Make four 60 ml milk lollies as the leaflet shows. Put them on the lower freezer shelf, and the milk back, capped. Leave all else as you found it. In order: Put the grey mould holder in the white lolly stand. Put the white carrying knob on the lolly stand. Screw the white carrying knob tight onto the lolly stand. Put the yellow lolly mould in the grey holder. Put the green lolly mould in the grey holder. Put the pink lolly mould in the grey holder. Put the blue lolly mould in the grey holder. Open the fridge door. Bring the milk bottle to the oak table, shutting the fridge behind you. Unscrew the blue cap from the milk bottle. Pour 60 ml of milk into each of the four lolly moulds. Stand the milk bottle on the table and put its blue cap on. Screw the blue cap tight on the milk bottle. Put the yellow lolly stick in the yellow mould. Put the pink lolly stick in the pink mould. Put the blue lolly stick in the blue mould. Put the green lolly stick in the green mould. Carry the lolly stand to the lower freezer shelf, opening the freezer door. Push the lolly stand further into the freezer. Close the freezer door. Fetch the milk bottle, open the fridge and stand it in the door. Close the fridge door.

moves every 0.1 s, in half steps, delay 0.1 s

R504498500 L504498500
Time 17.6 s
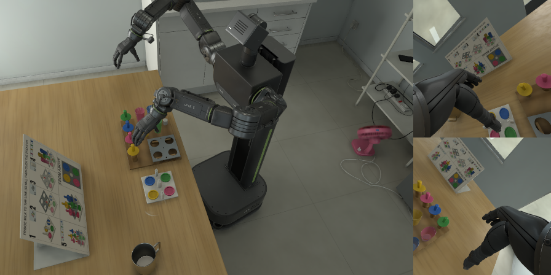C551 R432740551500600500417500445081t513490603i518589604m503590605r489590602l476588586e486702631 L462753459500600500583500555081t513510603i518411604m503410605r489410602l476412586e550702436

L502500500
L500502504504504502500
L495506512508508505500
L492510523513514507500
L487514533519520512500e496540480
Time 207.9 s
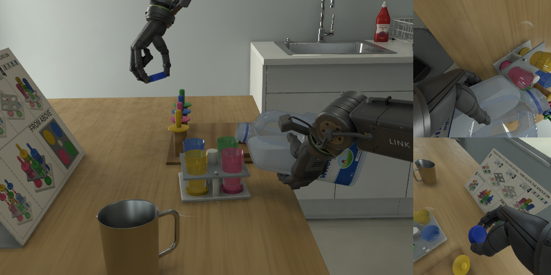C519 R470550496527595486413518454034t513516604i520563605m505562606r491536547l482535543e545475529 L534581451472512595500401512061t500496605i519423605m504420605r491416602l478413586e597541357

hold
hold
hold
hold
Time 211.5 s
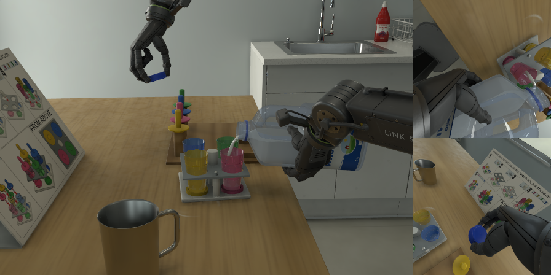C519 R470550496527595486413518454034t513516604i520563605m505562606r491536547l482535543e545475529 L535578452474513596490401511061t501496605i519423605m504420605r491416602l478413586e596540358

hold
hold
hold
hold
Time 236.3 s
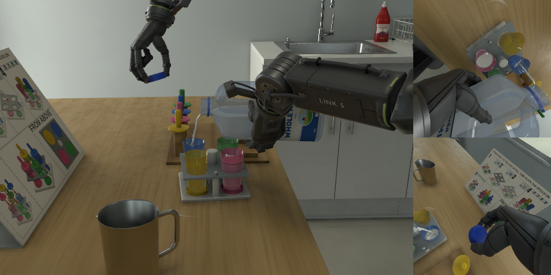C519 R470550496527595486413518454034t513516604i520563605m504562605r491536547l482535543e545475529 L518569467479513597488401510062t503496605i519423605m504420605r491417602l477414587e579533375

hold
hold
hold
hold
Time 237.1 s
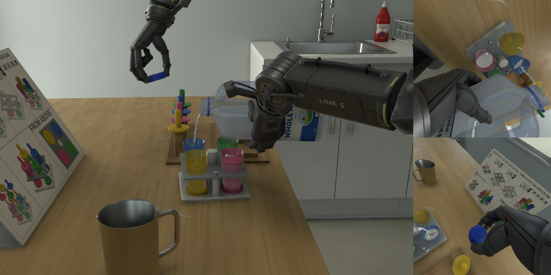C519 R470550496527595486413518454034t513516604i520563605m504562605r491536547l482535543e545475529 L518569467479513597488401510062t503496605i519423605m504420605r491417602l477414587e579533375

hold
hold
hold
hold
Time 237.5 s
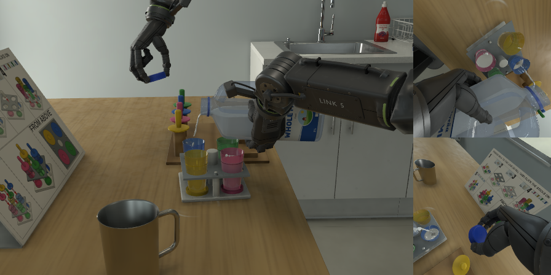C519 R470550496527595486413518454034t513516604i520563605m504562605r491536547l482535543e545475529 L518569467479513597488401510062t503496605i519423605m504420605r491417602l477414587e579533375

hold
hold
hold
hold
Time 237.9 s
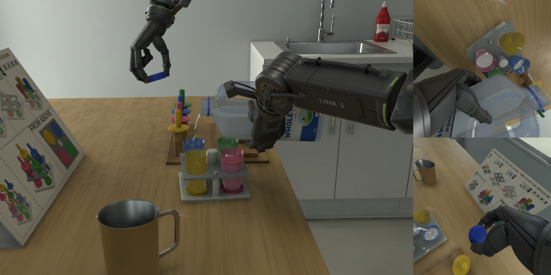C519 R470550496527595486413518454034t513516604i520563605m504562605r491536547l482535543e545475529 L518569467479513597488401510062t503496605i519423605m504420605r491417602l477414587e579533375

hold
L503496497502500500500
Rt500519495i499490498m501491497 L503498497501500504500
L503502497501500506500
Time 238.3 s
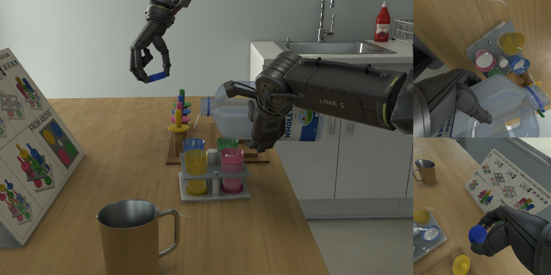C519 R470550496527595486413518454034t513516604i520563605m504562605r491536547l482535543e545475529 L518569467479512597488401510062t503496605i519423605m504420605r491417602l477414587e579533375

L503502497501500506500
L503498497503500503500
L503494497502500502500
hold
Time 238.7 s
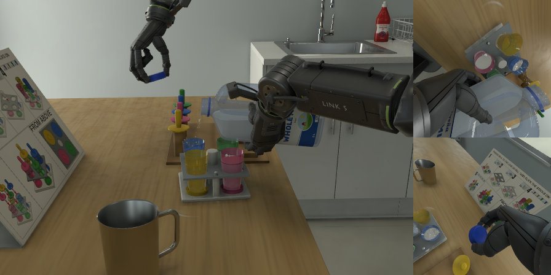C519 R470550496527595486413518454034t511516604i521563605m505563605r491536547l482535543e545475529 L518570467478512597493401511062t503496605i519423605m504420605r491417602l477414587e580534374

hold
hold
hold
Rt503519495i498490498
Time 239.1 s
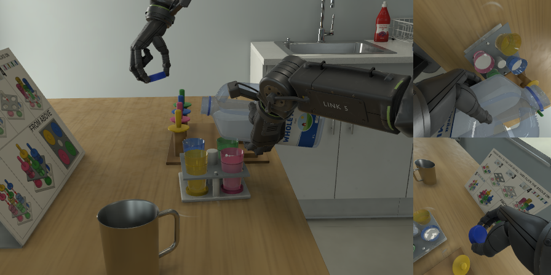C519 R470550496527595486413518454034t511516604i521563605m505563605r491536547l482535543e545475529 L518570467478511597494401510062t503496605i519423605m504420605r491417602l477414587e580534374

hold
hold
hold
hold
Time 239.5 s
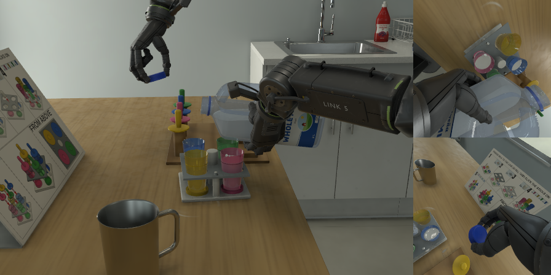C519 R470550496527595486413518454034t512516604i520563605m505563605r491536547l482535543e545475529 L518570467478511597494401510062t503496605i519423605m504420605r491417602l477414587e580534374

L505494495
L504496491
L505496485
L505496476
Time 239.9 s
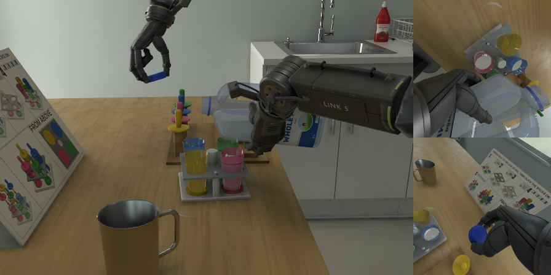C519 R470550496527595486413518454034t513516604i520563605m505563605r491536547l482535543e545475529 L518570467478511597494401510062t503496605i519423605m504420605r491417602l477414587e581534374

L507496466500502498500e498496474
L508496459e500496469
L507496456e501496467
L509494457499500496500
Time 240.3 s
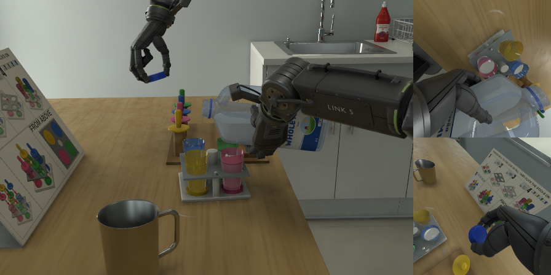C519 R470550496527595486413518454034t513516604i520563605m505563605r491536547l482535543e545475529 L519571462479512597495401511062t503496605i519423605m504420605r491417602l477414587e581534369

L509496457
L508496459
L506496462
L505494468
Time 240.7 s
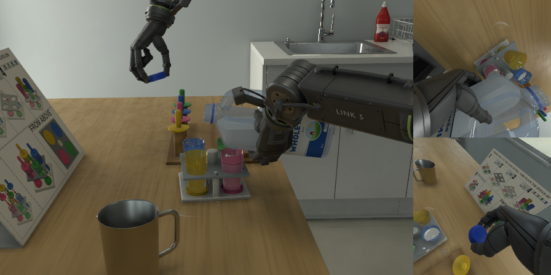C519 R470550496527595486413518454034t513516604i520563605m505563605r491536547l482535543e545475529 L519571455479514597494401513062t502496605i519423605m504420605r491417602l477414587e583535364

L505494474501502496500
L504494483
hold
L505496495502500498500
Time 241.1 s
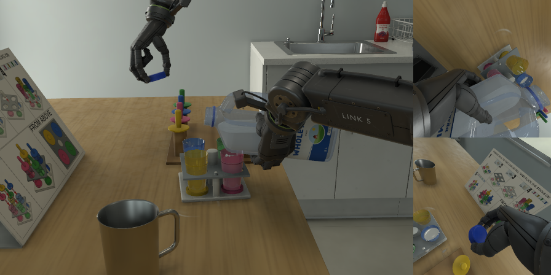C519 R470550496527595486413518454034t513516604i520563605m505563605r491536547l482535543e545475529 L520571450479514597494401513062t502496605i519423605m504420605r491417602l477414587e584534360

L503496497
hold
hold
hold
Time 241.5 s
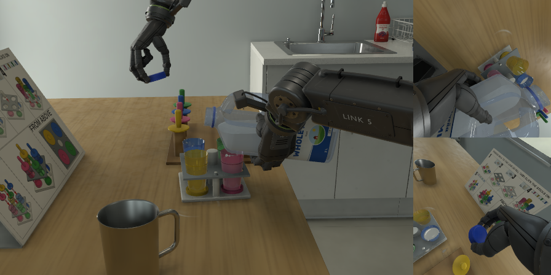C519 R470550496527595486413518454034t513516604i520563605m505563605r491536547l482535543e545475529 L520571450479514597495401513062t502496605i519423605m504420605r491417602l477414587e584534360

hold
hold
hold
hold
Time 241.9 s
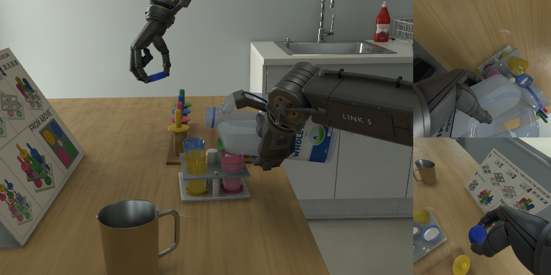C519 R470550496527595486413518454034t513516604i520563605m505563605r491536547l482535543e545475529 L520571450479514597495401513062t502496605i519423605m504420605r491417602l477414587e584534360

hold
hold
hold
L506494499501500496500
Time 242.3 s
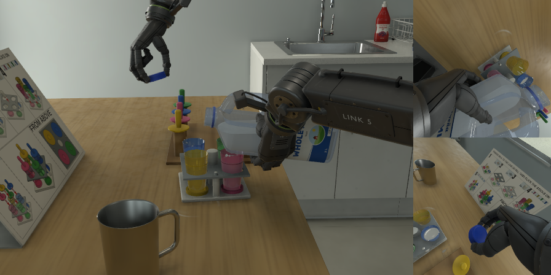C519 R470550496527595486413518454034t513516604i520563605m505563605r491536547l482535543e545475529 L520571450479514597495401513062t502496605i519423605m504420605r491417602l477414587e584534360

Rt502520495i498489498m500490497 L506492499501500494500
hold
L504490499502500491500
L504490499502500491500
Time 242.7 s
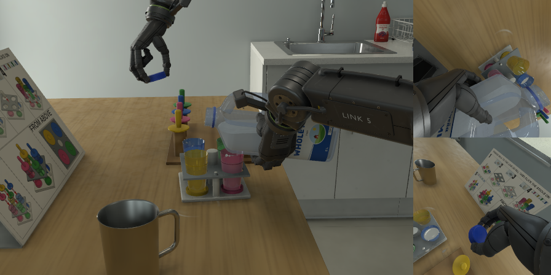C519 R470550496527595486413518454034t513516604i520563605m505563605r491536547l482535543e545475529 L520571450480515597493401514062t502496605i519423605m504420605r491417602l477414587e584534360

L504488499502500489500
L504488499502500489500
hold
L504490499502500491500
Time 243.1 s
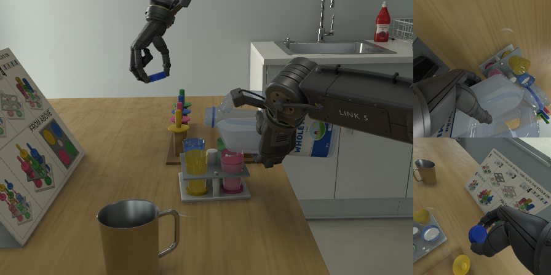C519 R470550496527595486413518454034t513516604i520563605m505562605r491536547l482535543e545475529 L520570450480515597489401514062t503496605i519423605m504420605r491417602l477414587e583534360

L506490499502500491500
hold
L503492497503500493500
L503492497
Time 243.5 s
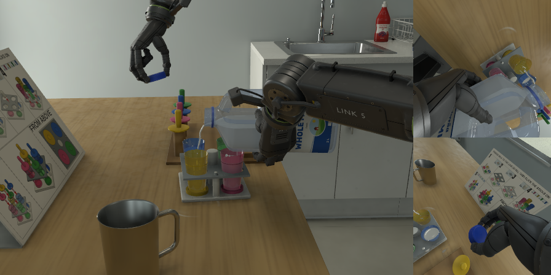C519 R470550496527595486413518454034t513516604i520563605m505562605r491536547l482535543e545475529 L520569450481516597486402513062t503496605i519423605m504420605r491417602l477414587e582533361

hold
hold
hold
hold
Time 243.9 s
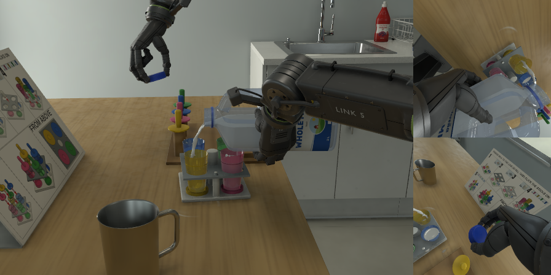C519 R470550496527595486413518454034t513516604i520563605m505562605r491536547l482535543e545475529 L520569450481516597485402513062t503496605i519423605m504420605r491417602l477414587e582533361

Lr499506501l499502501
hold
hold
Lr499505501l499500500
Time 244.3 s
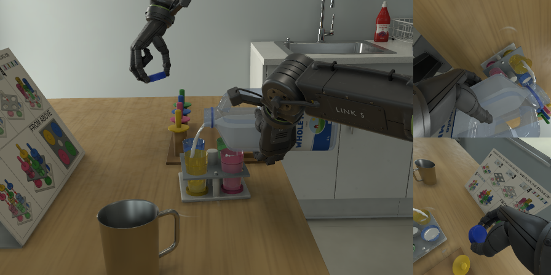C519 R470550496527595486413518454034t513516604i520563605m505562605r491536547l482535543e545475529 L520569450481516597485402513062t504496605i519423605m504420605r491417602l477415587e582533361

hold
hold
hold
hold
